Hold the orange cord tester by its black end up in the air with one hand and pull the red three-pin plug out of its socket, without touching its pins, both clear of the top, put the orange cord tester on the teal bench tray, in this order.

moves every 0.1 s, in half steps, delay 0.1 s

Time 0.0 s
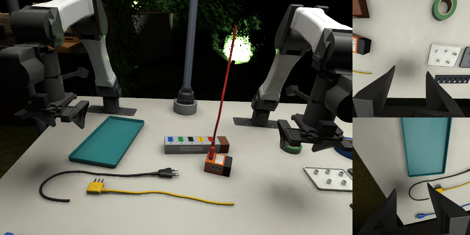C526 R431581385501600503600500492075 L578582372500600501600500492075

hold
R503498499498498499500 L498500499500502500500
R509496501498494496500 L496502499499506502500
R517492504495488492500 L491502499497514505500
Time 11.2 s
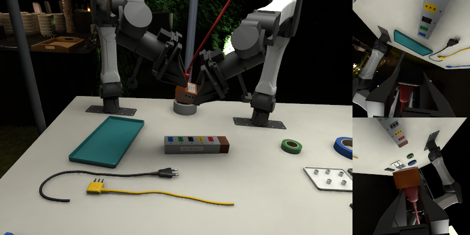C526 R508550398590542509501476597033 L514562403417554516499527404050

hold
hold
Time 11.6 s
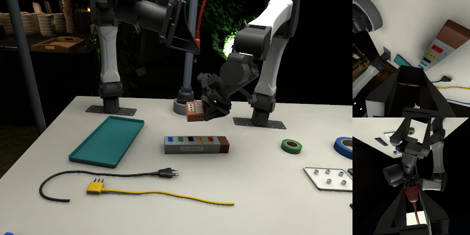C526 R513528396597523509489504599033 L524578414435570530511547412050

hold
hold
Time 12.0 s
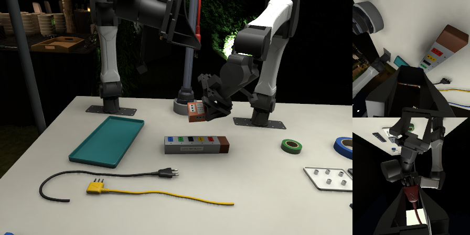C526 R513527396597522510488506599033 L524579414436571530511548413050

hold
hold
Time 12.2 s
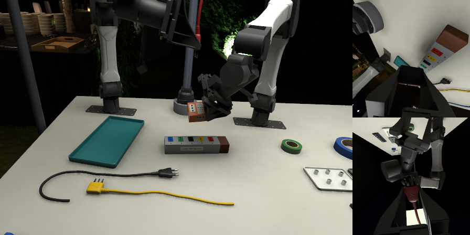C526 R513527396597522510488506599033 L524579414436571530511548413050

hold
hold
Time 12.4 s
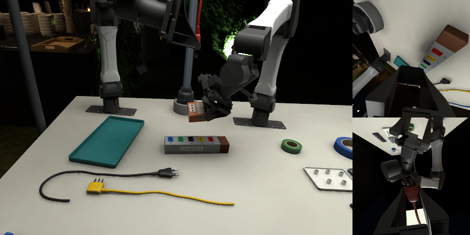C526 R513527396597522510488506599033 L524579414436571530511548413050

hold
hold
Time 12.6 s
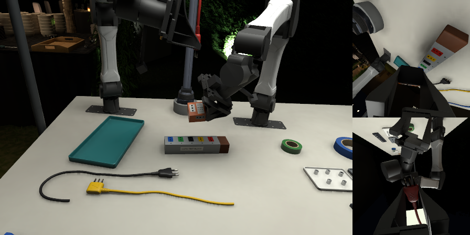C526 R513527396597522510488506599033 L524579414436571530511548413050

hold
hold
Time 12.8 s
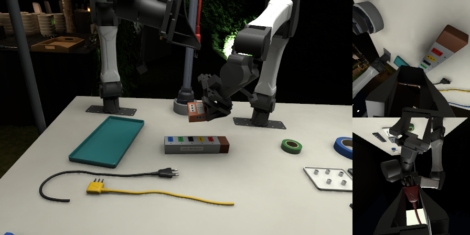C526 R513527396597522510488506599033 L524579414436571530511548413050

hold
hold
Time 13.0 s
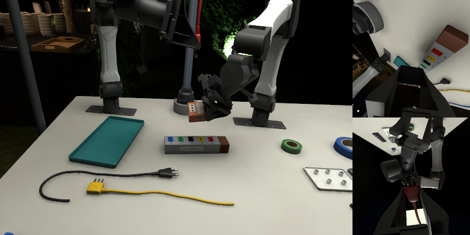C526 R513527396597522510488506599033 L524579414436571530511548413050

hold
hold
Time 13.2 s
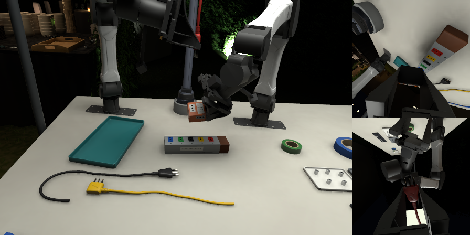C526 R513527396597522510488506599033 L524579414436571530511548413050

hold
hold
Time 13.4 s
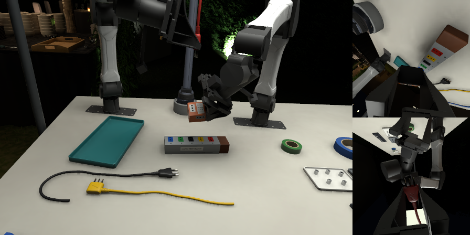C526 R513527396597522510488506599033 L524579414436571530511548413050

hold
hold
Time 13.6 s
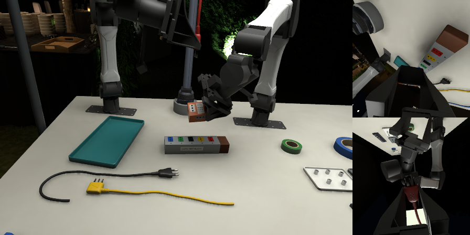C526 R513527396597522510488506599033 L524579414436571530511548413050

hold
hold
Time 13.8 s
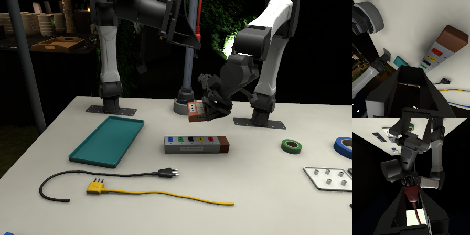C526 R513527396597522510488506599033 L524579414436571530511548413050

hold
hold
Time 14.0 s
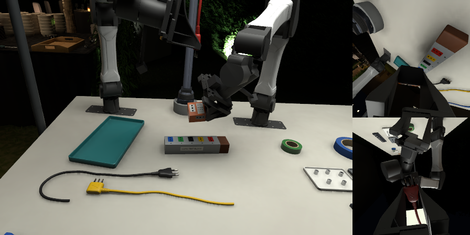C526 R513527396597522510488506599033 L524579414436571530511548413050

hold
hold
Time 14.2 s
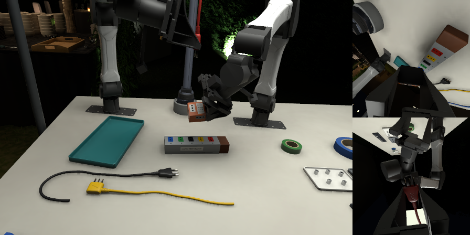C526 R513527396597522510488506599033 L524579414436571530511548413050

R493490503497500498500
R481496504499504502500
R458508509506512509500
R436522511513520516500
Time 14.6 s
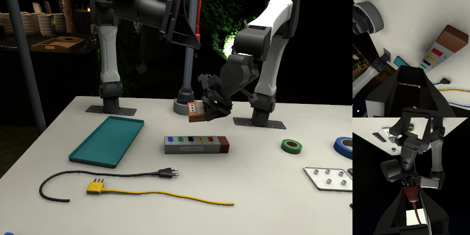C526 R512527396597522509489506599033 L524579414436571530511548413050

R421532515520526520500
R414538515525528524500
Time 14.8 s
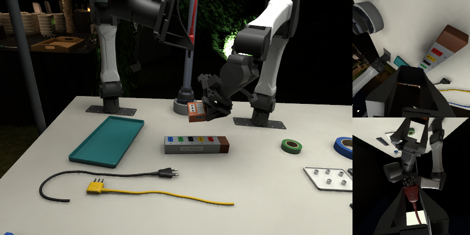C526 R508529397596526505494502600033 L524579414436571530511548413050

R411540516525528524500
R409540515526530526500
